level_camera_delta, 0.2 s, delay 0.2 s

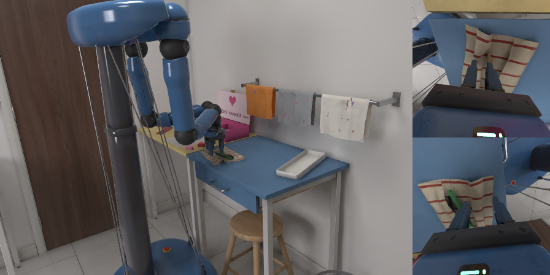R 12 588 1678, 0 100 0, -89 0 -46, 52. L -21 596 1808, -1 100 0, 93 1 37, 22. Base. Camera 1431, -2 29 96, 100 7 0

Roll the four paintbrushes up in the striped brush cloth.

R503503501500504500504 L501522500500500500488 B500500500
